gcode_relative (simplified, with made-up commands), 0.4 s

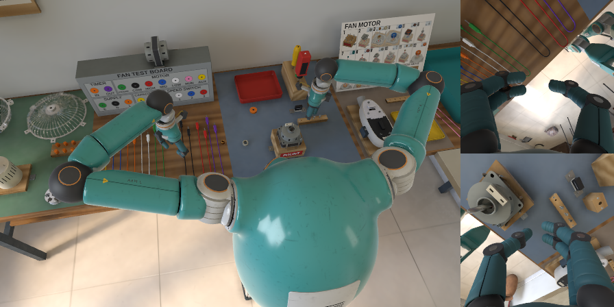R 429 -178 158, 5 -3 -100, 80 -60 6, 15, tips 0 -17 146, 12 15 147, -12 15 147. L 317 345 203, -1 0 -100, -76 -65 1, 32, tips 0 25 130, 12 -24 131, -12 -24 131. Base. Camera -254 233 1068, 52 -7 -85, -15 -99 -1

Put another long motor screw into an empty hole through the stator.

T1 G91 G1 X50.6 Y-30.3 Z-22.8 A1.0 B1.6 C28.3 S16.2
T1 M100 (index) 0.0 1.6 0.1
T1 M100 (middle) 0.0 1.5 0.1
